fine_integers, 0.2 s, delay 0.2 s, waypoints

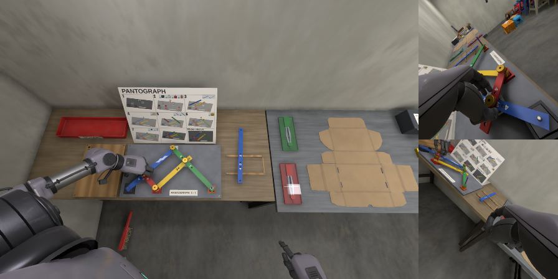R 251 -270 166, 0 0 -100, 70 71 0, 0, tips 33 78 95, 26 110 121, 5 40 64, -11 37 59, -27 36 54. L 191 393 47, 0 -1 -100, -57 82 -1, 38, tips 15 -21 124, 23 -73 125, 5 -74 126, -11 -40 66, -27 -38 59. Base. Head 35 68. Camera 207 33 939, 31 22 -93, 57 -82 0
25109,-26980,16614,-11930,-29054,-11,0,3319,7798,9498,2648,11032,12120,500,3982,6412,-1119,3704,5866,-2683,3615,5445,19061,39334,4706,-9324,29981,-104,3763,1491,-2068,12416,2283,-7304,12522,500,-7359,12555,-1130,-4003,6593,-2705,-3761,5936,0,0,0,6115,11854

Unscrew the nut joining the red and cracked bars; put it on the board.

25123,-26953,16621,-11928,-29053,-11,0,3290,7805,9445,2625,10943,12179,500,4000,6467,-1111,3707,5858,-2657,3623,5437,19038,39349,4732,-9308,29955,-191,2705,1491,-2568,12415,2282,-6897,12521,500,-6643,12557,-1134,-4002,6602,-2719,-3791,5919,-1,5,1,6025,11861
